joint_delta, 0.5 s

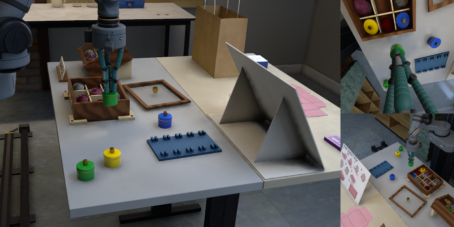R joints 54 -84 25 118 -12 43 -103, 433 34 936, 1 -1 -100, 84 55 0, 11. Torso joints 774. Base. Camera 231 -1197 1435, 28 86 -42, 96 -29 5

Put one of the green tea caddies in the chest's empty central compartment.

R391442547417494542650489 B500500500
